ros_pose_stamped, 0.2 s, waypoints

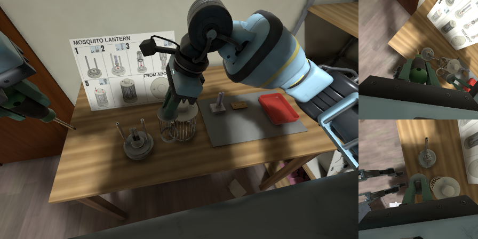R 450 -45 1029, 1 38 -93, 100 -2 0, 16. L 403 190 1140, 35 4 -94, 45 -88 14, 32. Base. Head -12 52. Camera 172 -16 1339, 60 -13 -79, -21 -98 0
right_pose: {position: {x: 0.4500, y: -0.0447, z: 1.0286}, orientation: {x: -0.701, y: -0.687, z: -0.137, w: 0.136}}
right_gripper: {position: 0.0165}
left_pose: {position: {x: 0.4033, y: 0.1904, z: 1.1397}, orientation: {x: 0.953, y: 0.243, z: 0.177, w: 0.026}}
left_gripper: {position: 0.0324}
base: {forward: 0.0000, left: 0.0000, turn_left: 0.000}
head: {pan: -0.209, tilt: 0.909}

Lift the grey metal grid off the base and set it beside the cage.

right_pose: {position: {x: 0.4396, y: -0.0660, z: 0.9365}, orientation: {x: -0.701, y: -0.687, z: -0.135, w: 0.137}}
right_gripper: {position: 0.0123}
left_pose: {position: {x: 0.4032, y: 0.1904, z: 1.1404}, orientation: {x: 0.953, y: 0.247, z: 0.176, w: 0.026}}
left_gripper: {position: 0.0002}
base: {forward: -0.0001, left: 0.0003, turn_left: 0.001}
head: {pan: -0.199, tilt: 0.907}
